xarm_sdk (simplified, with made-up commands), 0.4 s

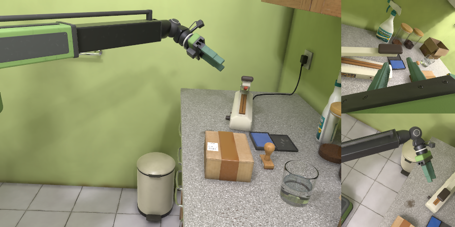R 814 497 669, 74 -53 -42, -18 -75 64, 44. Camera 639 -584 940, -1 91 -41, 100 2 4
arm.set_servo_cartesian([813.7, 497.3, 669.5, 123.2, -40.2, 31.3])
arm.set_gripper_position(339)

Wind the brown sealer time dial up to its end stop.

arm.set_servo_cartesian([813.5, 497.3, 621.5, 123.3, -40.2, 31.3])
